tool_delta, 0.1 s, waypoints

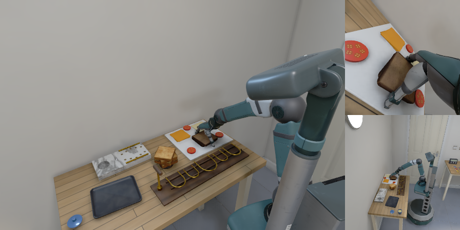R 152 714 943, 7 100 5, -54 -1 84, 96, tips 16 -22 119, 22 119 118, 4 122 122. Camera 731, -2 50 86, 100 4 0

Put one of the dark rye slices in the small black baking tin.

R500500498501499500500t499503501i500500500m501498500
